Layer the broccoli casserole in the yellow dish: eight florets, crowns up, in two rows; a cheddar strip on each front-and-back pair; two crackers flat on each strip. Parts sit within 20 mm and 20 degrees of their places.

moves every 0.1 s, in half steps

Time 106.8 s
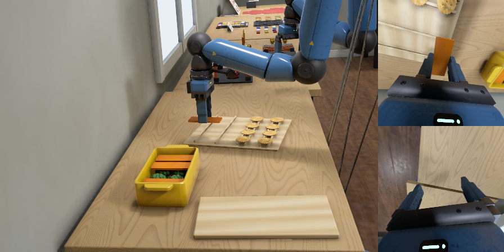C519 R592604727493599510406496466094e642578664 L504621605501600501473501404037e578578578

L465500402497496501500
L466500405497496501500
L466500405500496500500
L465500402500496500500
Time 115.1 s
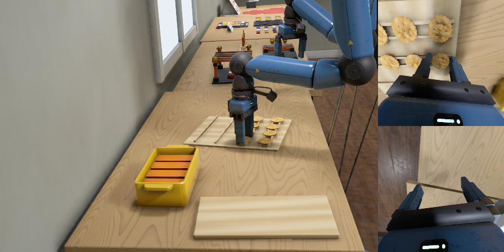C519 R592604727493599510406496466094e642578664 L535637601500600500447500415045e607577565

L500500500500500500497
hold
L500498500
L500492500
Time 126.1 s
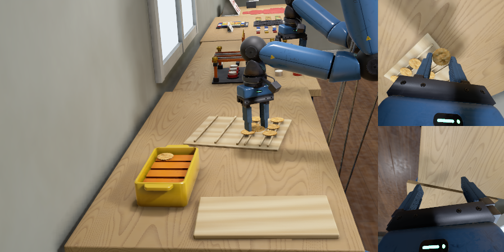C519 R592604727493599510406496466094e642578664 L541623587500600500407500463042e618575564

L436484426500490500500
L433490423500490500500
L433496423497490501500
L433498423497490501500
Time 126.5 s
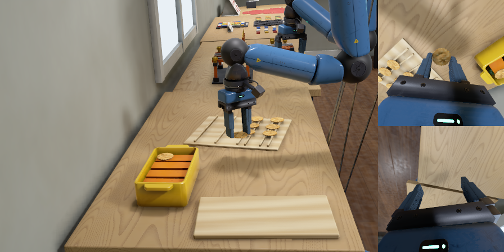C519 R592604727493599510406496466094e642578664 L527622570500600500410500456042e607578573

L434500421498490499500
L434500421498490499500
L433500423499490502500
L433500423499490502500
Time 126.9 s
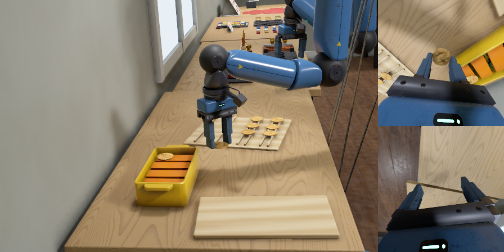C519 R592604727493599510406496466094e642578664 L512622553500600501414500449042e590579572

L433500423498490499500
L433498423498488499500
L435498424499488502500
L435500424499490502500
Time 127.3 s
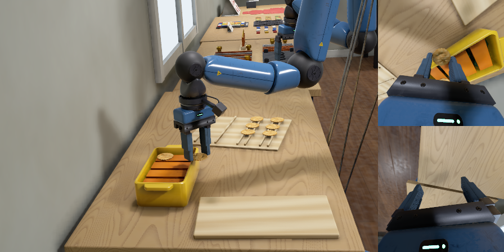C519 R592604727493599510406496466094e642578664 L497622536500600501418501442042e573576566

L434500425498490499500
L439498429498490499500
L447498438499492502500
L461498453499494502500
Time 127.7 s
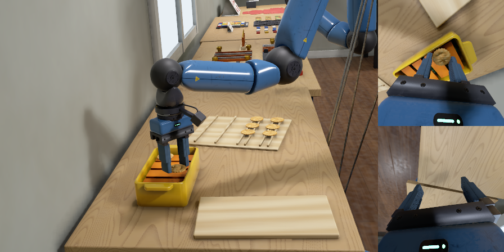C519 R592604727493599510406496466094e642578664 L484622521500600500422501437042e557570556

L474498470
L488498485
hold
hold
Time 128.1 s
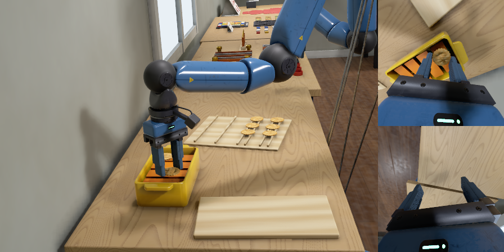C519 R592604727493599510406496466094e642578664 L482622518500600500423500436042e553568554

hold
L500500500500498500500
hold
L500512500
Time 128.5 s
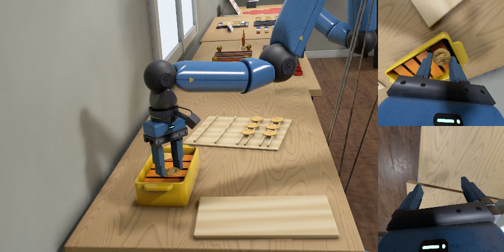C519 R592604727493599510406496466094e642578664 L482622518500600500423500436042e553568554

L501528503
L501530503
L500520500
L500510500
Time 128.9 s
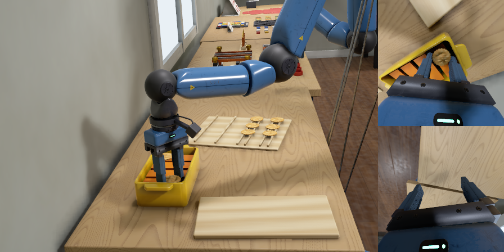C519 R592604727493599510406496466094e642578664 L482627519500600500423500436042e554568554

hold
hold
L500500500500500500506
hold
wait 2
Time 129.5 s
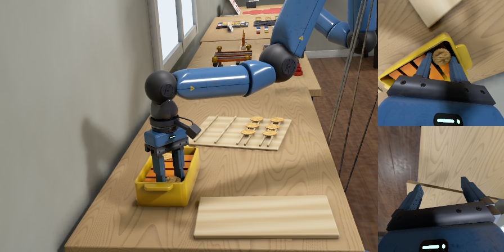C519 R592604727493599510406496466094e642578664 L482628519500600500423500436048e554568554

hold
L502486501
L502470501
L507466511
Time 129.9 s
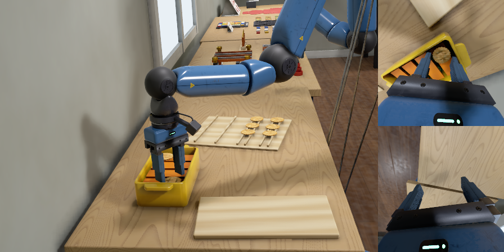C519 R592604727493599510406496466094e642578664 L482626519500600500423500436048e554568554

L518470529500496500500
L531482552500492500500
L541492573500490500500
L549496586500488500500
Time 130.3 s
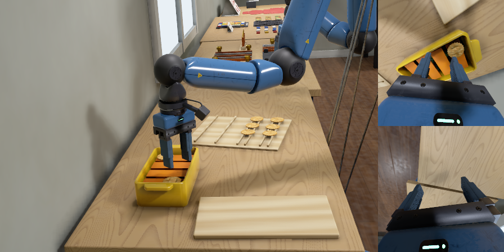C519 R592604727493599510406496466094e642578664 L488620529500600500427500432048e562573560

L554498592500488500500
L554500592501488498500
L554502592501486498500
L554502592502486501500
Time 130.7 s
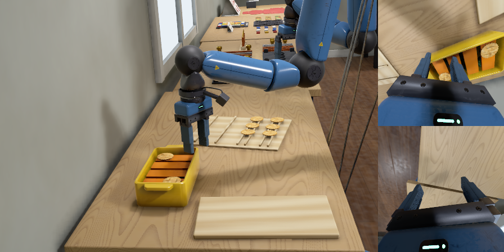C519 R592604727493599510406496466094e642578664 L500620550500600499434499425048e576577569

L552500591502488501500
L552502591501488498500
L553504594501486498500
L554508592502486501500
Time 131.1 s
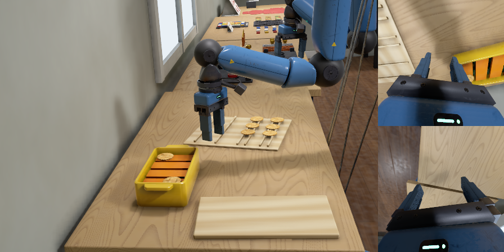C519 R592604727493599510406496466094e642578664 L512620570500600499442499419048e590579573

L554512592502488501500
L552516591503488499500
L550520590501488498500
L552520591501486498500
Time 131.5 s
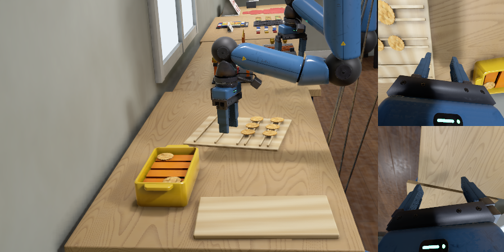C519 R592604727493599510406496466094e642578664 L524623590500600499450499414048e600578571

L551520593502486501500
L548518590502488501500
L548514583503488499500
L539508568503490499500
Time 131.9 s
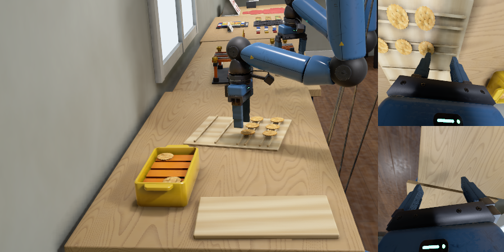C519 R592604727493599510406496466094e642578664 L535627610500600499459499409048e601578567

L526504549
L513502530502496501500
hold
L502502501501500498500
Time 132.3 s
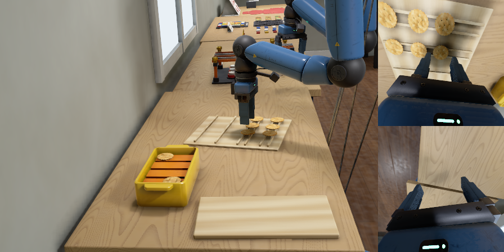C519 R592604727493599510406496466094e642578664 L539628617500600500462500408048e600578566

L500500500
hold
L500500500500500500504
L500512500
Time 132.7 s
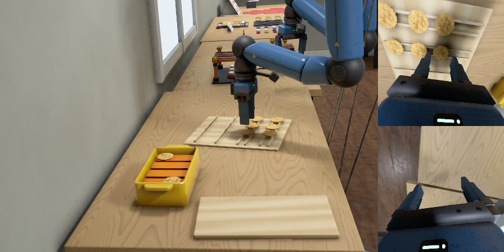C519 R592604727493599510406496466094e642578664 L539628617500600500462500408048e600578566

L500528500
L500536500
L502534501
L502524501
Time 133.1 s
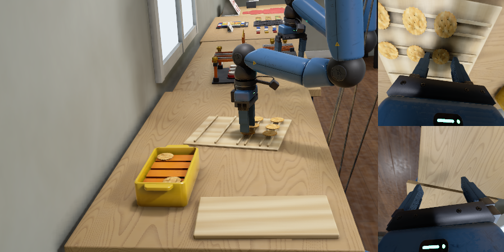C519 R592604727493599510406496466094e642578664 L539634617501600500462500408052e600578566

L500516500
L500508500
hold
L500500500
hold
L500500500500500500497
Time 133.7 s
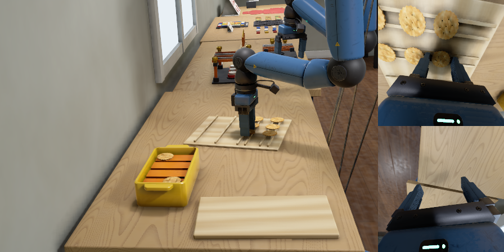C519 R592604727493599510406496466094e642578664 L539637617500600500462500408052e600578566

L500500500500500500496
hold
hold
hold
L500498500500500500497
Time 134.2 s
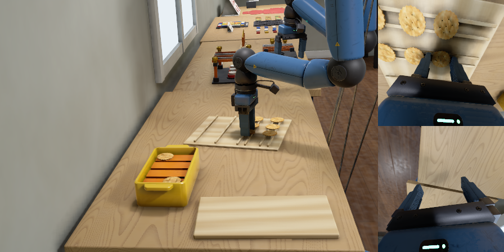C519 R592604727493599510406496466094e642578664 L539637617500600500462500408048e600578566

hold
L500500500500500500497
hold
L500496500
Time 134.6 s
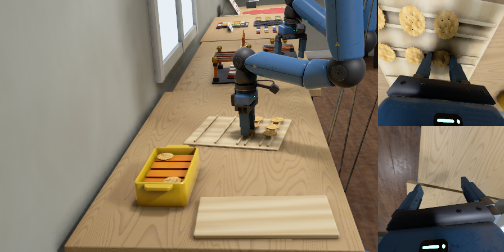C519 R592604727493599510406496466094e642578664 L539637617500600500462500408043e600578566

L500492500
L500480500
L500468500
L500472500
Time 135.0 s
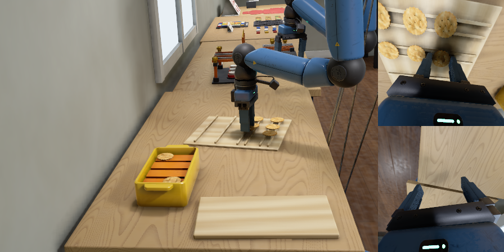C519 R592604727493599510406496466094e642578664 L539633617500600500462500408043e600578566

L500486500
hold
hold
L499498497
L494484492
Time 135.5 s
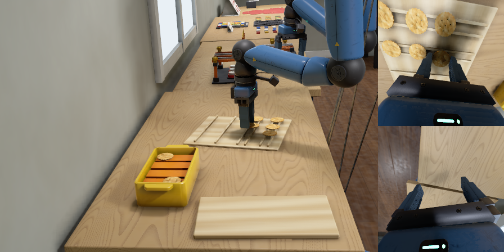C519 R592604727493599510406496466094e642578664 L539631617500600500462500408043e600578566

L489470482500498500500
L473466461500496500500
L459470440500494500500
L449478426500494500500
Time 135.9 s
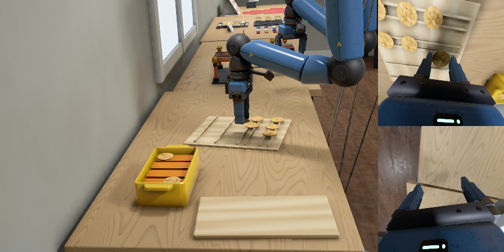C519 R592604727493599510406496466094e642578664 L533624608500600500464500407043e600578568

L444484420499494502500
L443490418499492502500
L441496417498492499500
L441498417498492499500
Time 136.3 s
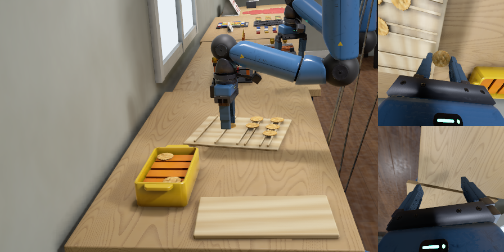C519 R592604727493599510406496466094e642578664 L521622591501600501469501405043e597579572

L441498417497492501500
L443500418497492501500
L441500417500494500500
L442500415500494500500
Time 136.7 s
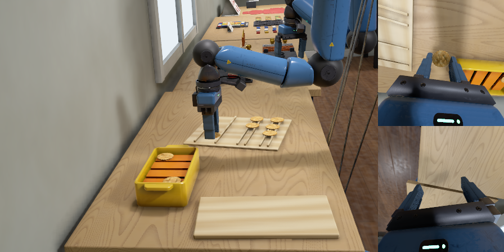C519 R592604727493599510406496466094e642578664 L510622575501600500474501403043e586579573

L442500415497492501500
L441500417497492501500
L440500419497492501500
L446498423499494502500
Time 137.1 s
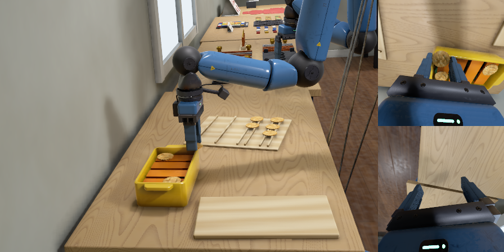C519 R592604727493599510406496466094e642578664 L495622554500600500480500402043e572577569

L453498432500494500500
L464498450
L477500467497496501500
L491500484
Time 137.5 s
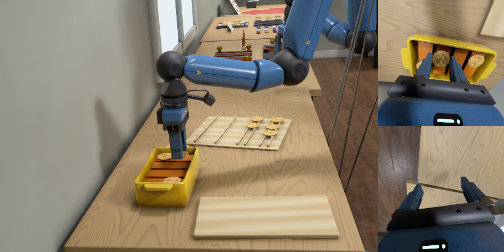C519 R592604727493599510406496466094e642578664 L487622542500600500484500401043e563574564

L497498497
hold
hold
hold
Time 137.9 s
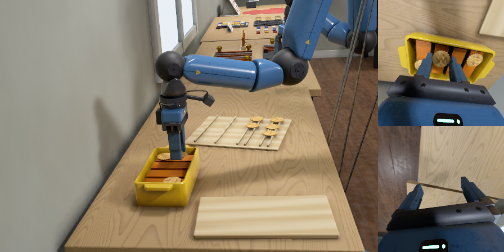C519 R592604727493599510406496466094e642578664 L487622542500600500484500401043e563574564

L503518499
L503534499
L502528501
L502514501
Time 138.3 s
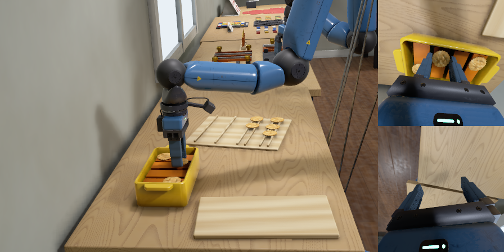C519 R592604727493599510406496466094e642578664 L487627542500600500484500401043e563574564

L500506500
L500502500
hold
hold
L500500500500500500506
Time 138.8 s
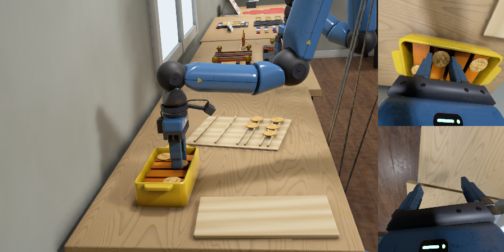C519 R592604727493599510406496466094e642578664 L487628542500600500484500401043e564574564

hold
hold
hold
hold
L500486500
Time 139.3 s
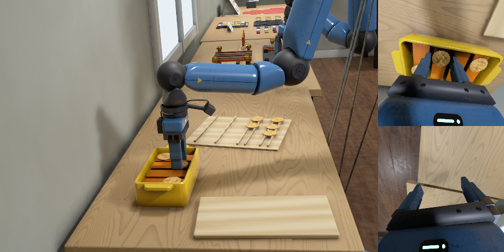C519 R592604727493599510406496466094e642578664 L487628542500600500484500401049e563574564

L502470501
L511466510500498500500
L524472523500494500500
L541484541501488498500
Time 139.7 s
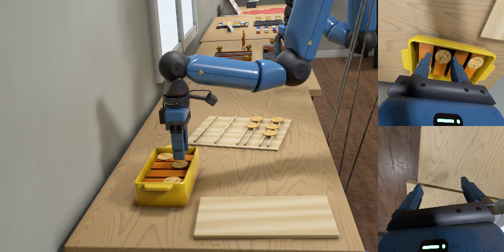C519 R592604727493599510406496466094e642578664 L489621544500600500486499401049e566575566

L556492559501484498500
L568496569500482500500
L573498571500480500500
L573500573502478501500
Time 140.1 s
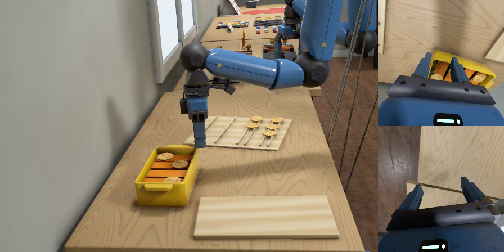C519 R592604727493599510406496466094e642578664 L504620559500600499500499400049e581578571

L573502573502478501500
L573506573501480498500
L571508572501480498500
L571512572500480500500
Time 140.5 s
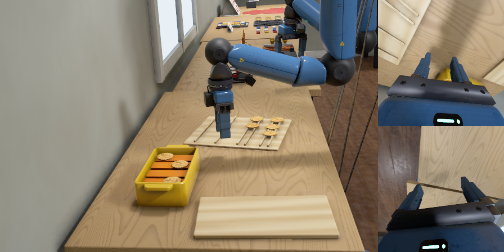C519 R592604727493599510406496466094e642578664 L518621573500600499514499401049e598579573

L571516572502480501500
L571516572503480499500
L571518572503480499500
L571518572500480500500
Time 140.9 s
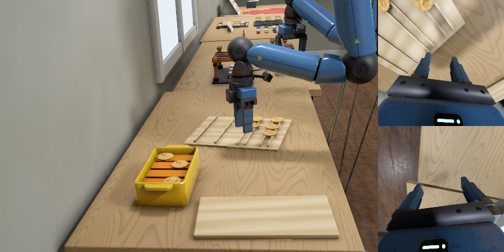C519 R592604727493599510406496466094e642578664 L536624591500600499532500405049e611577567

L571516572500480500500
L568514569503480499500
L561510563503482499500
L548506552503486499500
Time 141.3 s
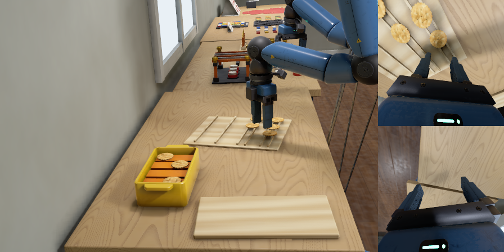C519 R592604727493599510406496466094e642578664 L551627605500600499545499411049e613575556

L534504537502490501500
L518502521
L506500508501498498500
hold
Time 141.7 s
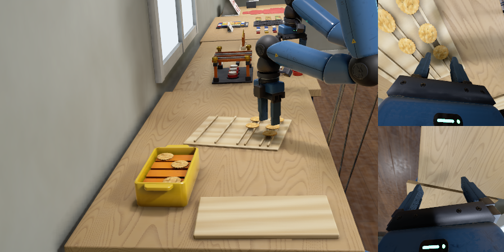C519 R592604727493599510406496466094e642578664 L555628611500600500550500413049e611575553

hold
L502518501500498500504
L503536503
L502536501500498500500
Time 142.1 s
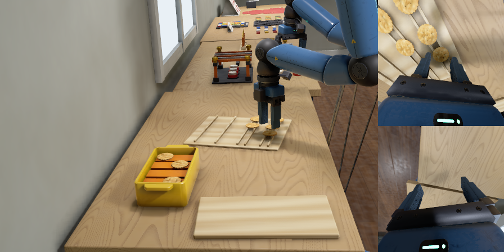C519 R592604727493599510406496466094e642578664 L556632611500600499551499414049e610575553

L500530500
L500522500
L500512500
L500504500
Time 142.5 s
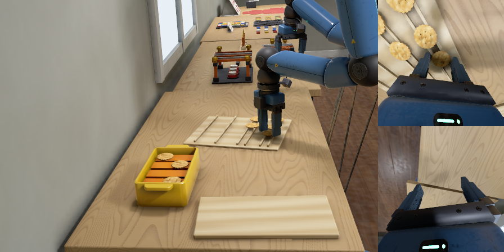C519 R592604727493599510406496466094e642578664 L556637611500600500551499414053e610575553

hold
L500500500
hold
L500500500500500500497
L500500500500500500496
hold
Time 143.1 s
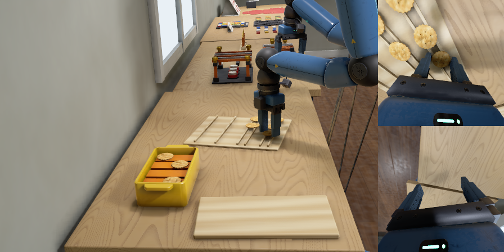C519 R592604727493599510406496466094e642578664 L556637611500600500551500414049e610575553

L500500500500500500497
hold
L500498500500500500497
hold
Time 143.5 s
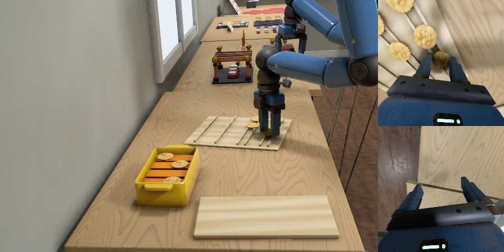C519 R592604727493599510406496466094e642578664 L556637611500600500551500414044e610575553

L500494500
L500486500
L500474500
L500468500
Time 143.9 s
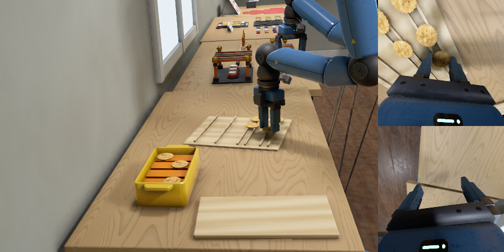C519 R592604727493599510406496466094e642578664 L556633611500600500551500414043e610575553

L502478501
hold
hold
L498496499
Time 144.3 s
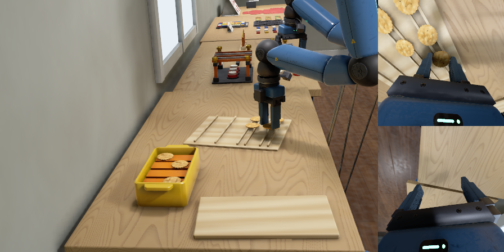C519 R592604727493599510406496466094e642578664 L556631611500600500551499414043e610575553

L494482494500502500500
L484470484502504501500
L467466466500508500500
L447468449500512500500
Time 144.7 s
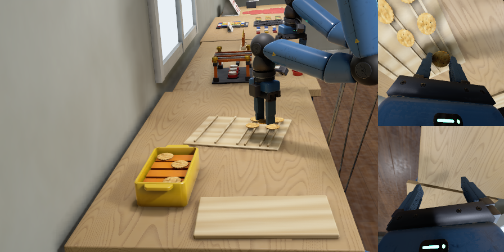C519 R592604727493599510406496466094e642578664 L550624605500600500547500412043e612575556

L434476438500516500500
L428484432500518500500
L426490431497518501500
L426496431497518501500
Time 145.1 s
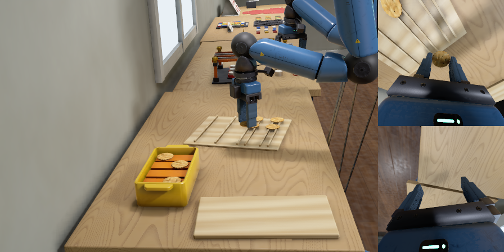C519 R592604727493599510406496466094e642578664 L535621591500600500535500406043e611577566

L425498429499518502500
L425498427499518502500
L427500429498518499500
L427500429498518499500
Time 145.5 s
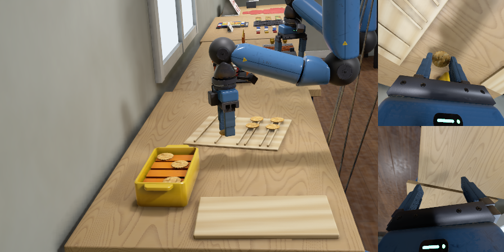C519 R592604727493599510406496466094e642578664 L519621575501600501522501402043e599579572

L425500429497518501500
L425500429497518501500
L425498429499518502500
L427498429499518502500
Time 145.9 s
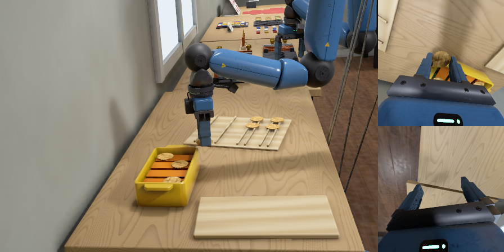C519 R592604727493599510406496466094e642578664 L502621559500600501508501400043e582578571

L427500429497518501500
L426500431498518499500
L426498431500518500500
L428498432499516502500
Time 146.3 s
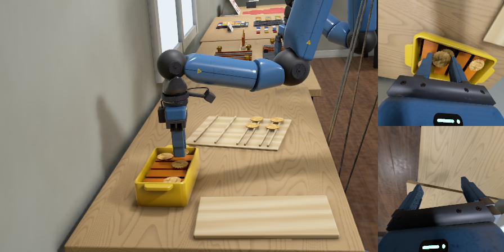C519 R592604727493599510406496466094e642578664 L486621544500600501495501400043e564574565

L435498436499516502500
L441498442499514502500
L456498456499510502500
L472498472498508499500
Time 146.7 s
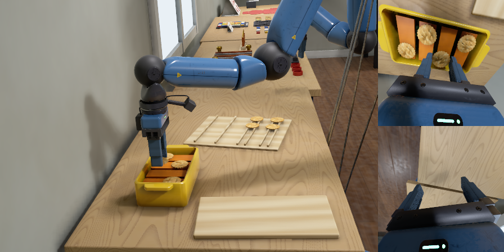C519 R592604727493599510406496466094e642578664 L474621532500600501485501401043e551568559

L485498487
hold
hold
hold
